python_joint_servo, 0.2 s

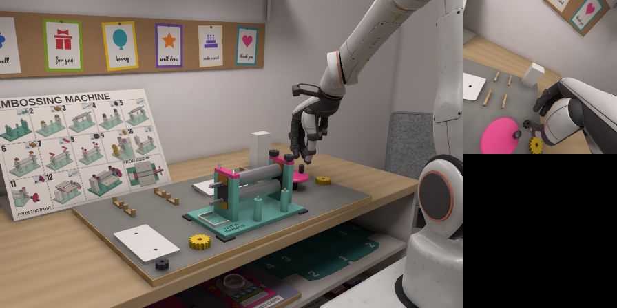R joints 29 10 113 3 22 -17, 604 -259 96, 2 -1 -100, 91 -41 2, 28, tips 21 42 177, 34 91 178, 9 91 178, -14 57 94, -30 56 84. Torso joints 476. Base. Camera -160 634 415, 75 -61 -27, -63 -78 2
arm.servo_j([0.499, 0.174, 1.980, 0.054, 0.376, -0.295])
arm.gripper.move(0.028)
arm.move_thumb(0.021, 0.042, 0.177)
arm.move_index(0.034, 0.091, 0.178)
arm.move_middle(0.009, 0.091, 0.178)
arm.move_ring(-0.014, 0.057, 0.094)
arm.move_little(-0.030, 0.056, 0.084)
torso.move(0.476)
base.move(0.000, 0.000, 0.000)

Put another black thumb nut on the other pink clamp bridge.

arm.servo_j([0.525, 0.195, 1.977, 0.271, 0.384, -0.596])
arm.move_thumb(0.022, 0.042, 0.177)
arm.move_index(0.034, 0.090, 0.178)
arm.move_little(-0.031, 0.056, 0.084)
